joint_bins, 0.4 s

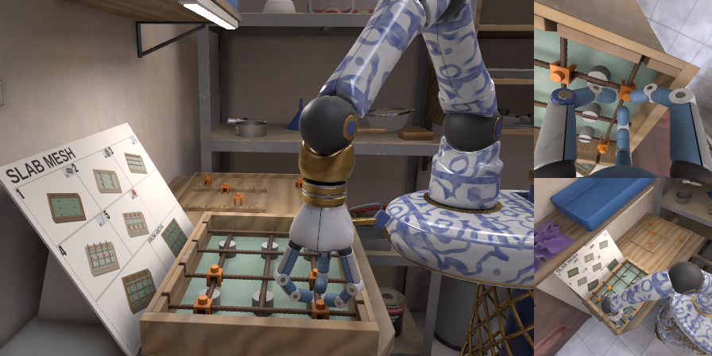R joints -48 39 -1 94 0 47 -31, 402 372 64, 1 1 -100, 20 98 1, 21, tips 0 -19 132, 16 9 132, -15 9 132. Torso joints 527. Base. Camera 452 912 390, 5 -96 -26, -100 -5 1

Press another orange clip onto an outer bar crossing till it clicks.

159 106 123 158 132 122 106 53 128 128 128 127 127 128 128 128 128 128 128 128 128
